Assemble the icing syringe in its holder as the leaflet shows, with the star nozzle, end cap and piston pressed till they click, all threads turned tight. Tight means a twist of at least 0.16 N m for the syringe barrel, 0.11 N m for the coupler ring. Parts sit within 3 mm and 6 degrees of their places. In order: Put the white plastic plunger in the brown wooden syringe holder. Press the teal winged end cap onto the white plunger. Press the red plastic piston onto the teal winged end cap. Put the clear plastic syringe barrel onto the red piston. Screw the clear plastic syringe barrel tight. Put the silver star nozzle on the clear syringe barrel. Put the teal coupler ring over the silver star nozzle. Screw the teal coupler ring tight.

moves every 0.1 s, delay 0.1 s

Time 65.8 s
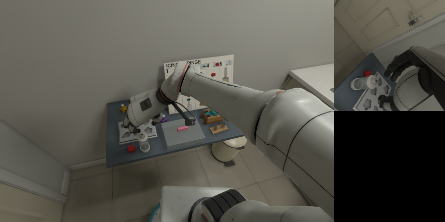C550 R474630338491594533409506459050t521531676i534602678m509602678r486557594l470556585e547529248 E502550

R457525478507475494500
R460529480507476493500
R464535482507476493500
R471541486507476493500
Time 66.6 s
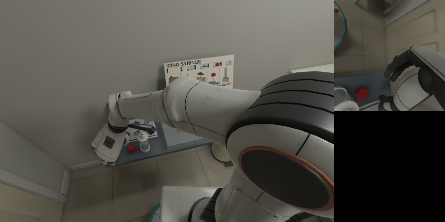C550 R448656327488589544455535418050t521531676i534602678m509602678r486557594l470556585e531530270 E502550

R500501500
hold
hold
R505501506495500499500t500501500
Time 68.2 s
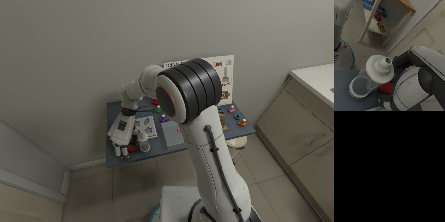C550 R456673337500600499462500407047t521533677i534601678m509601678r486557593l470556585e511546303 E502550

Rt500503500i500496500m500497500
Rt500506500i500494500m500495500
Ri500494500m500495500
Rt500505500i500494500m500495500
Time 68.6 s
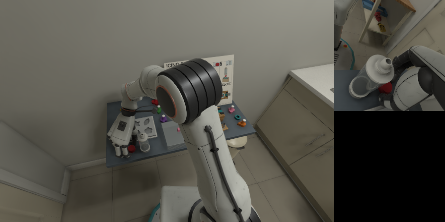C550 R456673337500600500462500408039t522536677i534596678m509597678r486557593l470556585e511546303 E502550

Rt500505500i500494500m500495500
Rt500505500i500494500m500495500
Rt500500499i500499500m500495500
Rt500500499m500498499
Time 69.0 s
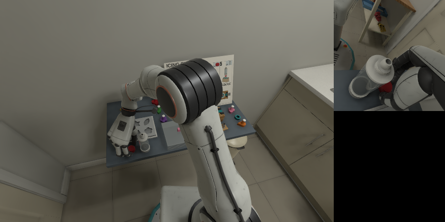C550 R456673337500600500462500408032t521537677i534591679m509590678r486557593l470556585e511546303 E502550

Rt501512497i499493498m500496498r500500499l500500499
Rt502523495i498489497m500493497r500500496l500500496
R501498501500501500500t502529492i498485496m500489496l501500496
R502489507500505500500r500500496l501501496
R503478515500511500500t502526492r500500496l501501496
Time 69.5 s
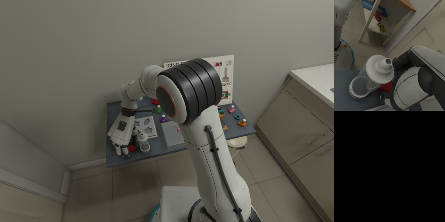C550 R456673338500600500462500408028t521541677i534591679m509590678r486557590l470556581e511546303 E502550

R509471525500518500500r500501496
R517470533500524500500r500501496l500501497
R526473534500527500500r500501496l500501497
R533476531501527500500
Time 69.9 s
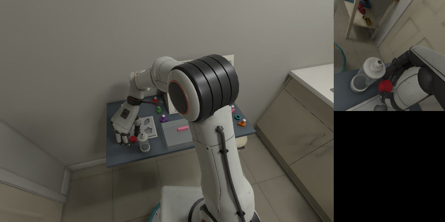C550 R461660350500600499435499424028t521541676i535590679m509590678r486558585l470558576e521541301 E502550

R539480528501527500500t504525492i497485495m499488495r499501497l500501497
R542483524501526500500
R544486522501526500500r499502498l500501498
R546487521501525500500
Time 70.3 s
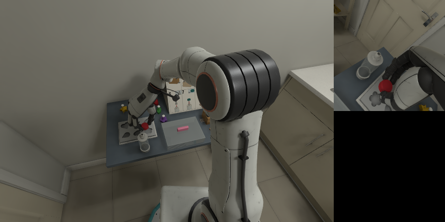C550 R475653361500600499412499452028t521541676i535590678m509590678r486558581l469559573e530537297 E502550

R547489519500524499500
R548490517500525499500t503526493m500489496r500502499
R548491516501525499500
R549492516501524499500
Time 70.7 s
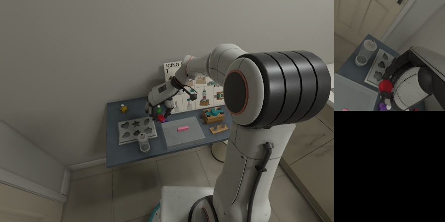C550 R495648370499600499401499490028t521541676i535590678m508590677r486560580l469559572e538534290 E502550

R549493516501524499500
R550494516501524498500
R549494515500523498500
R549495515500523499500
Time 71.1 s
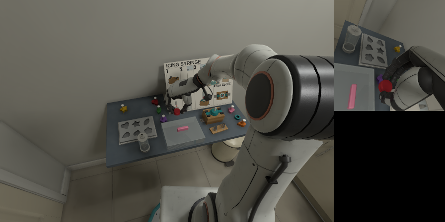C550 R519645379499600499405499532028t521540677i535590678m509590678r486561580l469559572e544532283 E502550

R549496515501522499500
R550496515501521498500
R550496515501521498500
R550497515501520498500
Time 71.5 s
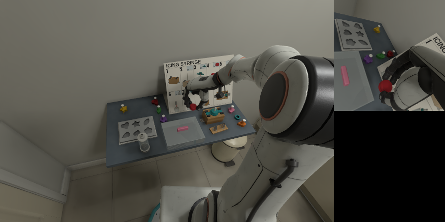C550 R541643386498600499421499562028t521540677i535590678m509590678r486561580l469559572e548531282 E502550

R548498514500516498500
R547499513500513499500
R539501510501507499500
R529502506
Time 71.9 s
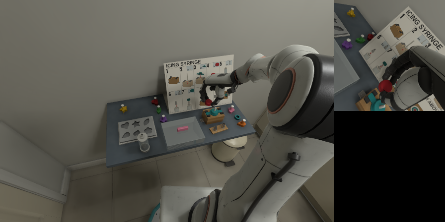C550 R559642392498600499437500577028t521540677i535590678m509590678r486561580l469559572e551532284 E502550

R514502502
hold
hold
R499499499500500499500
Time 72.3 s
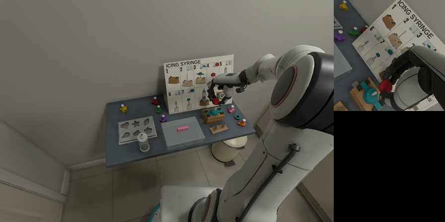C550 R568643394499600500438499579028t521540677i535590678m509590678r486561580l469559572e554534287 E502550

hold
hold
R500501494
R501503489
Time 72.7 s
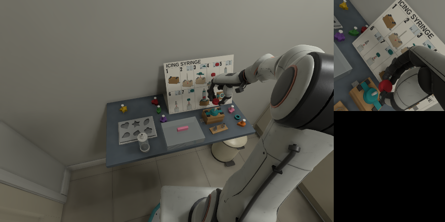C550 R567643393499600500438500579028t521540677i535590678m509590678r486561580l469559572e553533286 E502550

R502504488
R501505490
R501506494
R500506498
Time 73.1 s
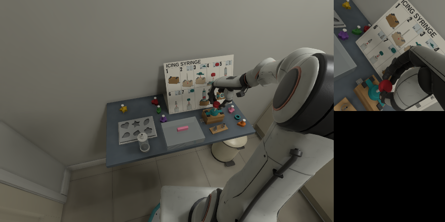C550 R568645389500600500438500579028t521540677i535590678m509590678r486561580l469559572e553533284 E502550

R500506499
R500506499
R500507499
R500508499
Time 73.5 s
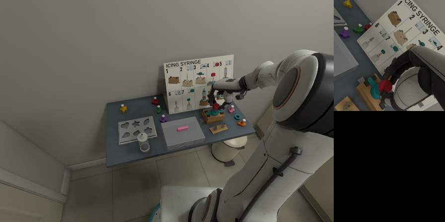C550 R568648389499600500438500579028t521540677i535590678m509590678r486561580l469559572e554533285 E502550

R500505500
Rt504526492
R500502499
hold
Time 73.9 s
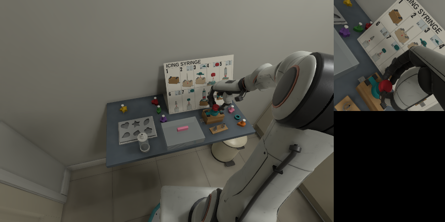C550 R568650389499600500438500579028t522540677i535590678m509589677r486561580l469559572e554533286 E502550

Rt503520495i498489497m500492497
Rt501507499i499496499m500497499
Rt500499500i500501500m500501500
Rt500499500i500501500m500501500
Rt500499500i500502500m500502500
Rt500498500i500502500m500502500
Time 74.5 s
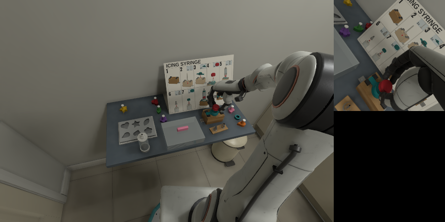C550 R568650389500600500438500579033t522538677i535592678m509591678r486561580l469559572e554534286 E502550

Rt500495500i500507500m500506500r500499502l500499502
Rt500493499i499508499m500509500r500500505
Rt500496499m500507500r500497508l501497507
Rt500499500i499502500r500499504l501498504
